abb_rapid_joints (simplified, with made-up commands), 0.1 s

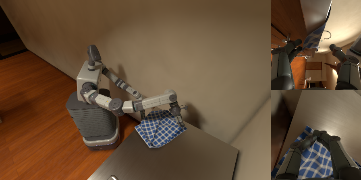R joints 112 45 -78 44 -129 83 -70, 815 -577 968, 31 -50 -81, -44 -83 34, 0, tips 0 -5 146, 12 1 146, -12 9 148. L joints 63 -17 -58 70 94 -29 122, 559 -424 901, 1 -100 3, 0 3 100, 76, tips 0 47 146, 12 -46 147, -12 -46 147. Torso joints 131. Camera 480 -1094 1747, 3 77 -63, 99 -8 -6
T_ROB_R: MoveAbsJ [111.9,44.7,-77.5,44.5,-129.2,83.2,-70.3], v10, fine, tool0;
T_ROB_R: g_MoveTo 0.0;
T_ROB_R: Set_thumb [0.0,-4.7,146.1];
T_ROB_R: Set_index [11.5,1.3,146.5];
T_ROB_R: Set_middle [-11.5,8.8,148.0];
T_ROB_L: MoveAbsJ [62.9,-16.7,-58.1,70.0,94.2,-29.1,122.2], v10, fine, tool0;
T_ROB_L: g_MoveTo 75.6;
T_ROB_L: Set_thumb [0.0,47.0,146.0];
T_ROB_L: Set_index [11.5,-45.6,146.8];
T_ROB_L: Set_middle [-11.5,-45.6,146.8];
Set_torso [130.6];

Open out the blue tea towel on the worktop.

T_ROB_R: MoveAbsJ [113.5,44.6,-77.4,44.6,-129.2,84.8,-70.9], v100, fine, tool0;
T_ROB_R: Set_thumb [0.0,8.2,139.9];
T_ROB_R: Set_index [11.5,-7.1,142.6];
T_ROB_R: Set_middle [-11.5,-5.0,142.3];
T_ROB_L: MoveAbsJ [62.7,-14.9,-59.3,73.3,92.4,-28.0,125.6], v150, fine, tool0;
T_ROB_L: g_MoveTo 68.9;
T_ROB_L: Set_thumb [0.0,44.5,146.0];
T_ROB_L: Set_index [11.5,-40.6,146.8];
T_ROB_L: Set_middle [-11.5,-40.7,146.8];
